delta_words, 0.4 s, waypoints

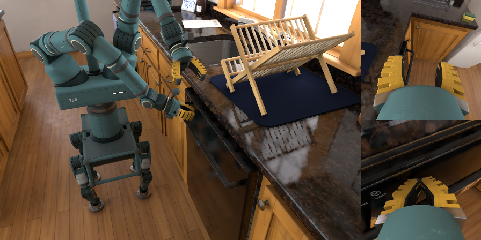R 43 632 976, 93 37 -6, -6 0 -100, 0. L 29 376 795, 31 50 -81, -93 0 -36, 61. Camera 1448, -1 56 83, 100 1 0

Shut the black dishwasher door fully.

R right 24 up 1 away 8 ccw 1 L right 0 close 1
